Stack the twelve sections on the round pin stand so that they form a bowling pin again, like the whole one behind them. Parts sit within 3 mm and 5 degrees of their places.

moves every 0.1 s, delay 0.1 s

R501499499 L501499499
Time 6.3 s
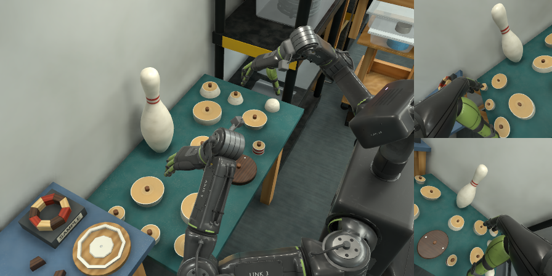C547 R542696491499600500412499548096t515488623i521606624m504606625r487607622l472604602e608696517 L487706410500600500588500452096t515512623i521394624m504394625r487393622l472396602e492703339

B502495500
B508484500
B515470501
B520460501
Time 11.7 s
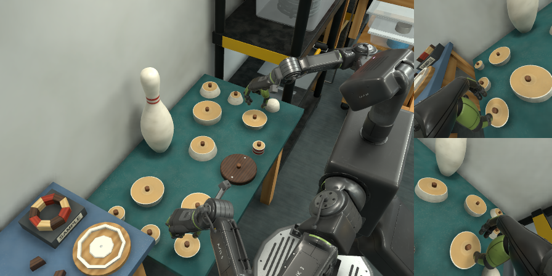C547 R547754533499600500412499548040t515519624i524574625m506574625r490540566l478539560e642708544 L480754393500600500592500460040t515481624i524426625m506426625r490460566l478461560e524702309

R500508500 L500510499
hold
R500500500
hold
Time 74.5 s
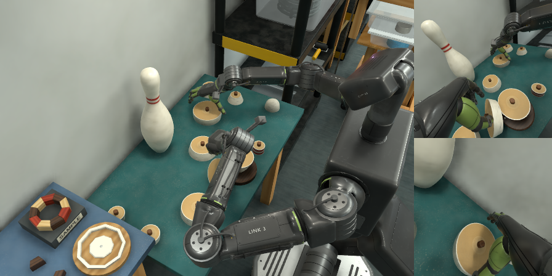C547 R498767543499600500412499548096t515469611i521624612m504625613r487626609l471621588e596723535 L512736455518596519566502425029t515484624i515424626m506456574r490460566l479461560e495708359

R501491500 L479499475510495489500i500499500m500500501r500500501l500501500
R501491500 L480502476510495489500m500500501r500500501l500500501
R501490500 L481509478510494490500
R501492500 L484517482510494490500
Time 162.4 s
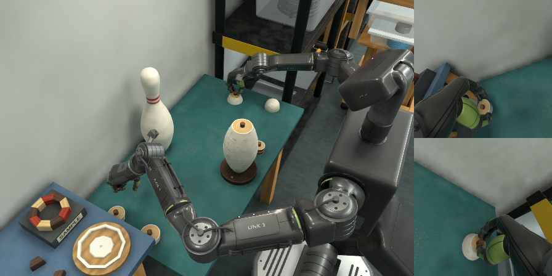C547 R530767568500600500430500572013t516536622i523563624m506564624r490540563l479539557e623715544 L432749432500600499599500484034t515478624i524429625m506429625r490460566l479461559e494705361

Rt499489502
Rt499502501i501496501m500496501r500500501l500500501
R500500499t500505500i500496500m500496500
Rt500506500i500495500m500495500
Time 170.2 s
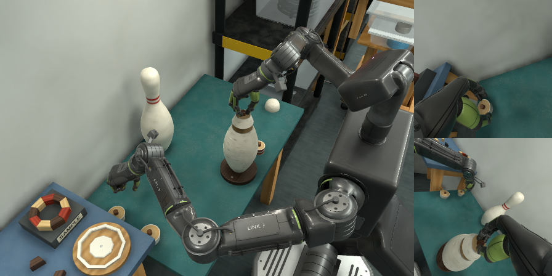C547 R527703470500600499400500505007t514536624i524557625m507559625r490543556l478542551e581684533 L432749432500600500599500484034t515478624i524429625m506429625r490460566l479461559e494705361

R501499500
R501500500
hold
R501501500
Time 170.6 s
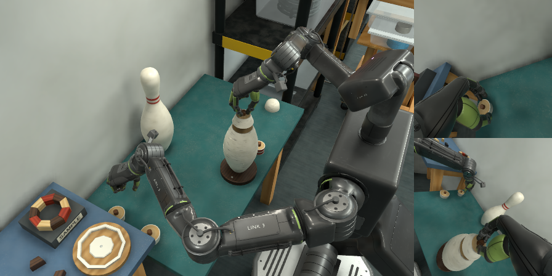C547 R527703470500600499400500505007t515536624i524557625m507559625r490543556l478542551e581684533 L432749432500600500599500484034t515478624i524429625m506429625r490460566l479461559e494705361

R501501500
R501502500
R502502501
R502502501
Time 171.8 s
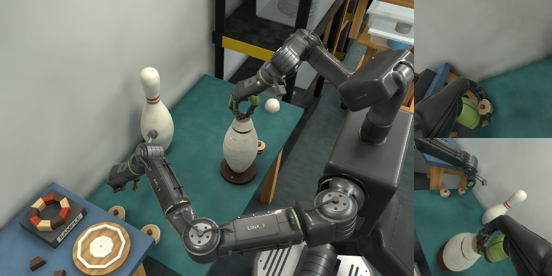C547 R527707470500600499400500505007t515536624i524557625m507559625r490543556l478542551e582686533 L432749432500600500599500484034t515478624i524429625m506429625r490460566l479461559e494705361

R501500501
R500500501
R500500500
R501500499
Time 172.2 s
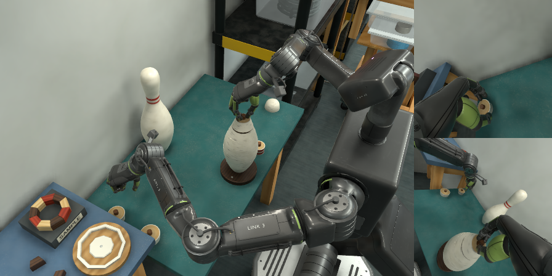C547 R527707470500600499400500505007t515536624i524557625m507559625r490543556l478542551e582687534 L432749432500600500599500484034t515478624i524429625m506429625r490460566l479461559e494705361

Rt503512496m499494497
R502500500
R502500500
R502501500
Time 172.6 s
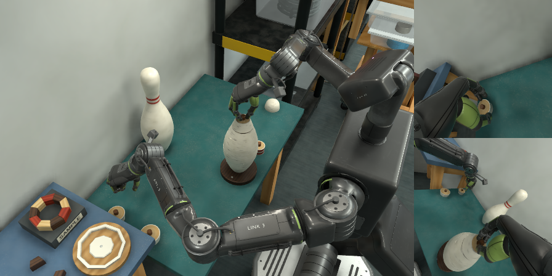C547 R527708470500600499400500505007t516536624i524557625m506559625r490543556l478542551e582687533 L432749432500600500599500484034t515478624i524429625m506429625r490460566l479461559e494705361

hold
R502500500
R502500500
R501500500
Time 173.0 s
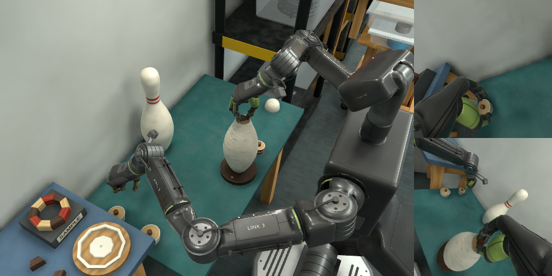C547 R527708470500600499400500505007t516536624i524557625m506559625r490543556l478542551e582688534 L432749432500600500599500484034t515478624i524429625m506429625r490460566l479461559e494705361

R501501500501500500500
hold
R501499500500500500500
hold
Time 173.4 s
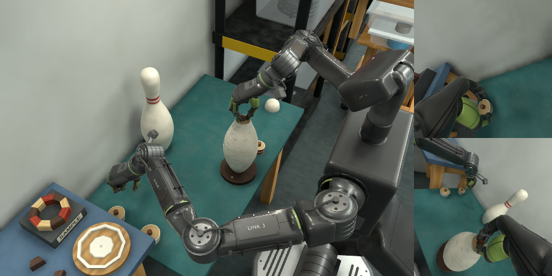C547 R527709470500600500400500505007t516536624i524557625m506558625r490543556l478542551e582687533 L432749432500600500599500484034t515478624i524429625m506429625r490460566l479461559e494705361

Rt501512496m500495498
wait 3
Rt500508498i499495499m500497499
R502499500t500502500i500499500m500499500
Rt500498500i500502500m500502500
Rt500496500i500504500m500504500
Rt500493500i500508500m500507500r500500501l500500501
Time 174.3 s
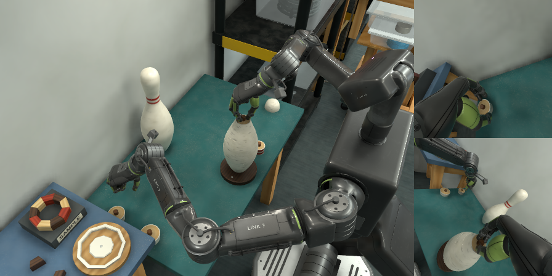C547 R527708470500600500400500505009t516535625i524558626m506560625r490543556l478542551e582687533 L432749432500600500599500484034t515478624i524429625m506429625r490460566l479461559e494705361

Rt500488500i500514500m500513500r500499502l500498504
Ri500515499m500509500r500498506l500499503
Rt500494500i499512499m500505500r500499504l501498505
Ri499504499l500500503
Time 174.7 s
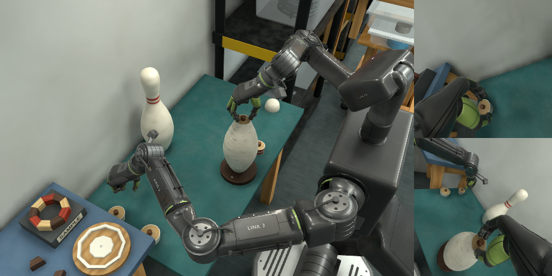C547 R527709470500600500400500505032t516524624i524571625m506571625r490542559l478541554e582687534 L432749432500600500599500484034t515478624i524429625m506429625r490460566l479461559e494705361

Ri500498500r500500502l500500503
Ri500496501l500500502
R501498500i500496501r500500502
R501495501r500500502
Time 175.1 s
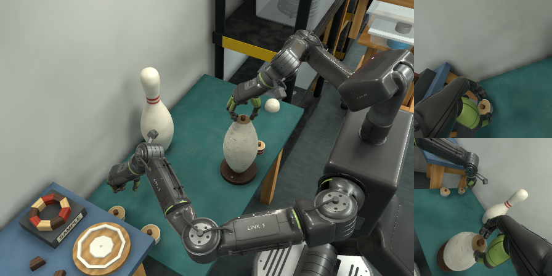C547 R527709470500600500400500505035t515522625i524573625m506572625r490541562l478540557e582687534 L432749432500600500599500484034t515478624i524429625m506429625r490460566l479461559e494705361

R502491502r500500502l501500501
R504488505r500500502
R506487511
R509488518r500499501l500499501
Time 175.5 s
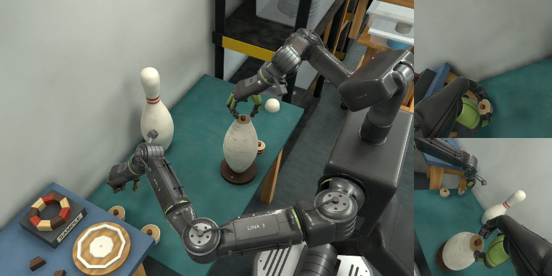C547 R528705471500600500400500505034t515522625i523571626m506572625r490541565l479540559e583686534 L432749432500600500599500484034t515478624i524429625m506429625r490460566l479461559e494705361

R513491525r500499501
R516494530
R517496533500501500500
R518497534
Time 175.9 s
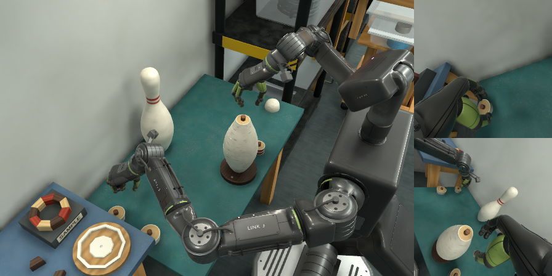C547 R533702481500600500400500505034t515522625i523571626m506572625r490540566l478539560e593686539 L432749432500600500599500484034t515478624i524429625m506429625r490460566l479461559e494705361

R518500535500501499500
R517504534
R515512529500501500500
R513521523
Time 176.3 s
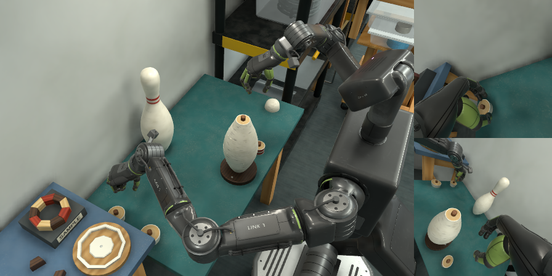C547 R541702496500600499400500507034t515522625i523571626m506572625r490540566l478539560e609690545 L432749432500600500599500484034t515478624i524429625m506429625r490460566l479461559e494705361

R509529514501501500500
R504534506
R501538501500501500500
R500539499500502500500
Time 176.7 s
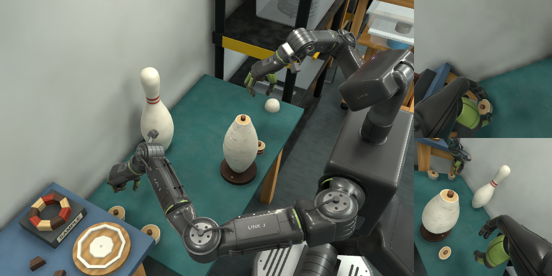C547 R544715503500600500400500508034t515522625i523571626m506572625r490540566l478539560e622697547 L432749432500600500599500484034t515478624i524429625m506429625r490460566l479461559e494705361

R500539499
R501538499
R502538498500501500500
R502537497
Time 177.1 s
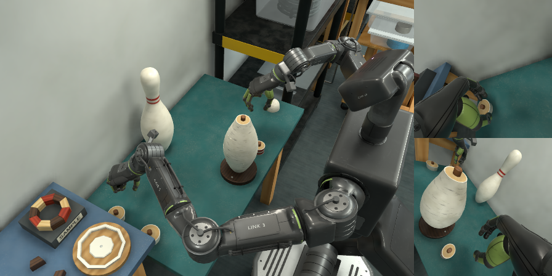C547 R544732503500600500400500510034t515522625i523571626m506572625r490540566l478539560e627704546 L432749432500600499599500484034t515478624i524429625m506429625r490460566l479461559e494705361

R503535495500501501500
R504533492
R506529488500501500500
R506525487
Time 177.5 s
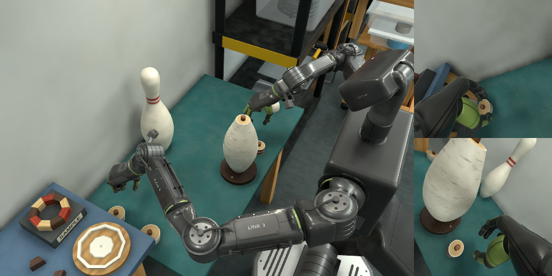C547 R545749501500600500401500511034t515522625i523571626m506572625r490540566l478539560e629710545 L432749432500600499599500484034t515478624i524429625m506429625r490460566l479461559e494705361

R505522487
R503518489e496508498
R503514491
R503511494
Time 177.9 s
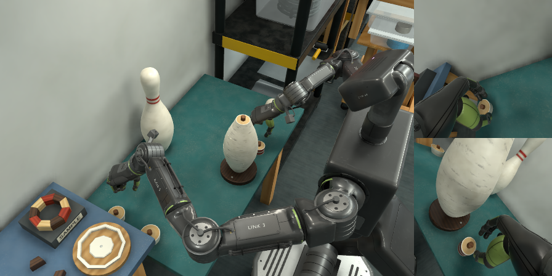C547 R547759496500600500401500512034t515522625i523571626m506572625r490540566l478539560e628715544 L432749432500600499599500484034t515478624i524429625m506429625r490460566l479461559e494705361

R502508496
R501505498
R502503499
R501501500
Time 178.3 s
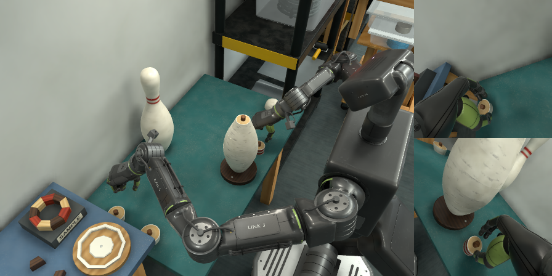C547 R548763494500600500401500512034t515522625i523571626m506572625r490540566l478539560e628717544 L432749432500600499599500484034t515478624i524429625m506429625r490460566l479461559e494705361

R501500500
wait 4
R500499499
hold
R500499499
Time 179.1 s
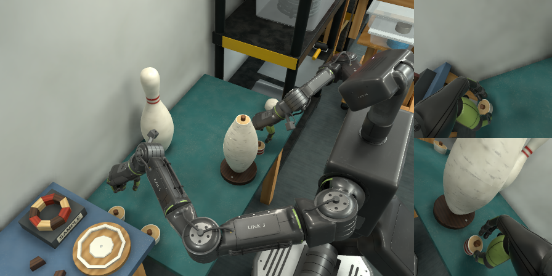C547 R548764494500600500401500512034t515522625i523571626m506572625r490540566l478539560e628717543 L432749432500600499599500484034t515478624i524429625m506429625r490460566l479461559e494705361

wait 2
R500500499t500503500i500497500m500498500
R500502498i500498500m500499500
R500504498t500508498i500496499m500497499r500500498l501500498
R500505499t500502500i500498500m500499500r500501500l501500500
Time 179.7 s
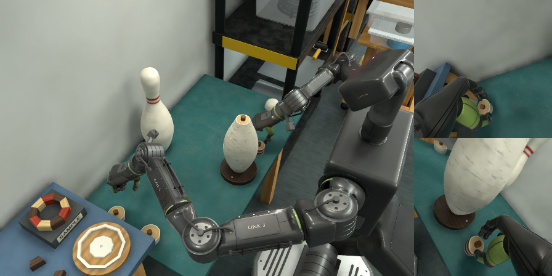C547 R547765494500600500401500512030t516525625i523569626m506570625r490540566l478539560e628718543 L432749432500600499599500484034t515478624i524429625m506429625r490460566l479461559e494705361

R500504499t500505499i500496500m500497500r500500499l500500499
R501504499t500499500i500501500m500500501r500500501l500500501
R501504500t500505499i500497499m500497499r500500499l500500499
R501502500t499497501i500501500m500499500r500500501l500500501
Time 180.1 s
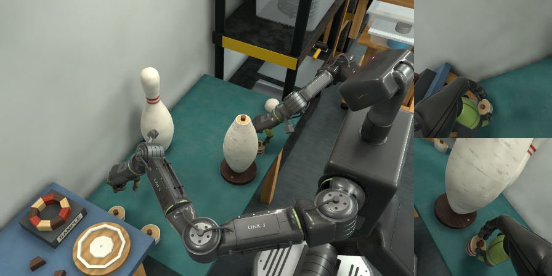C547 R547767493500600500401500512024t516528624i523567625m506568625r490540565l479539559e627719543 L432749432500600499599500484034t515478624i524429625m506429625r490460566l479461559e494705361

R501500500
hold
hold
Rt500506500i500496500m500496500
hold
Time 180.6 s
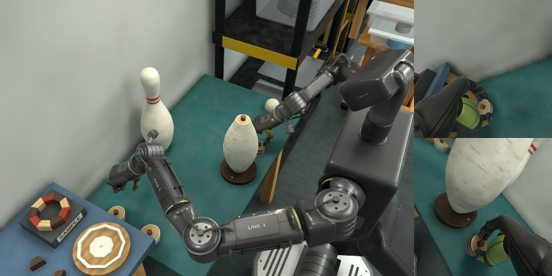C547 R547768493500600500401500512026t515526625i523566625m506567625r490540566l478539560e628719543 L432749432500600499599500484034t515478624i524429625m506429625r490460566l479461559e494705361

Rt500506500i500495500m500495500
R500500500t500505500i500495500m500495500
Rt500505500i500495500
Rt500500499i500495500m500495500
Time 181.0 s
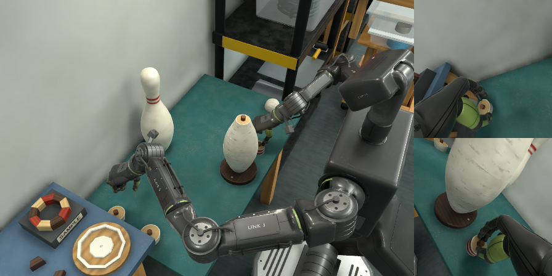C547 R547768494500600500401500512015t515532625i524562625m506562625r490540566l478539560e628719543 L432749432500600499599500484034t515478624i524429625m506429625r490460566l479461559e494705361

Rt500500499i500495500m500495500
Rt500503499i500499500m501500500
Rt501509498i500499499m500500499r500500499l500500499
Rt501515496i499498498m500498498r500500497l501500497
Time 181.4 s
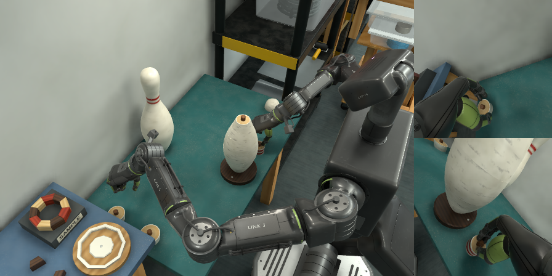C547 R547768494500600500401500512010t515532624i524557626m506558626r490540566l478539560e628719543 L432749432500600499599500484034t515478624i524429625m506429625r490460566l479461559e494705361

Rt501516495i499495498m499495497
Rt501513496m500494497r500500497
Ri499493498r500500497l501501497
hold
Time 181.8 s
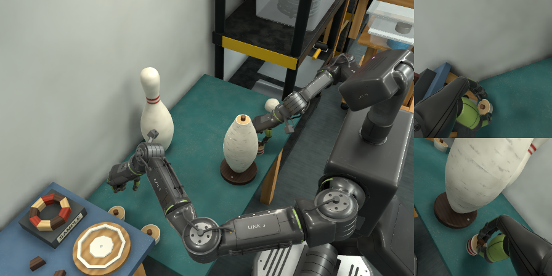C547 R547768494500600500401500512008t515536624i524558625m506559625r490540563l479539557e628719543 L432749432500600499599500484034t515478624i524429625m506429625r490460566l479461559e494705361

Rr500500497
Rr500500497l500500498
hold
Rr500501497l500500498
hold
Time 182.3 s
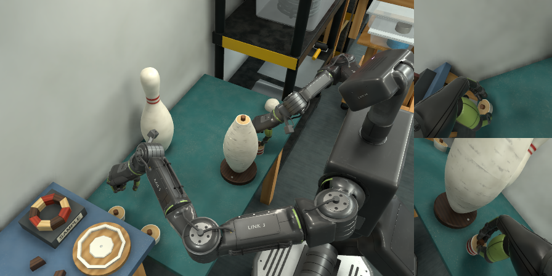C547 R547768494500600500401500512008t515536624i524558625m506559625r490540559l479540553e628719543 L432749432500600499599500484034t515478624i524429625m506429625r490460566l479461559e494705361

R501499500
R501498500r500501499l500501499
R501497500
R500494500
R500490500t502512497r499501499l500501499
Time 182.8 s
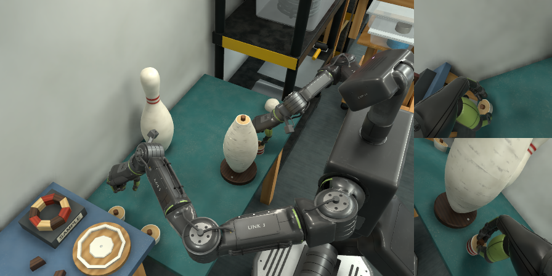C547 R547767494500600500401500512008t515536624i524558625m507559625r490542557l479541552e628719543 L432749432500600499599500484034t515478624i524429625m506429625r490460566l479461559e494705361

R499486501
R499483502
R498480505
R498478508
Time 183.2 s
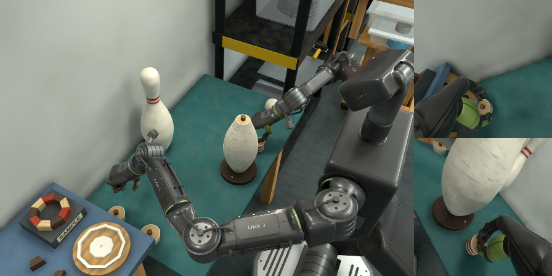C547 R547762494500600500401500512008t515536624i524558625m507559625r490542556l478542551e627717544 L432749432500600499599500484034t515478624i524429625m506429625r490460566l479461559e494705361

R496474511
R494471512
R495469511500499500500
R498469509
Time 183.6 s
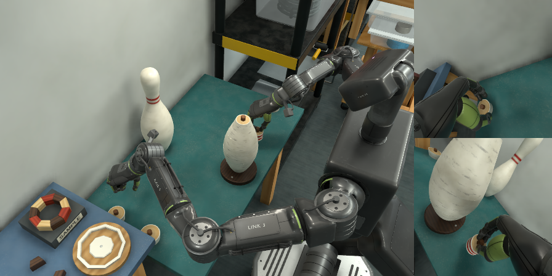C547 R545751499500600500401500512008t515536625i524558625m507559625r490542556l478542551e628711545 L432749432500600499599500484034t515478624i524429625m506429625r490460566l479461559e494705361

R499466506
R500464503500499500500
R501464501
R502465501
